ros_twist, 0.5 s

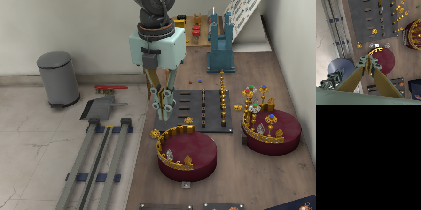R 542 337 138, 1 2 -100, 95 -32 0, 0. Camera 657 -476 730, -13 81 -57, 99 11 -8

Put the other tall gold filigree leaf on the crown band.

twist: {linear: {x: -0.019, y: -0.049, z: -0.037}, angular: {x: 0.00, y: -0.01, z: -0.01}}
gripper: {position: 0.000}
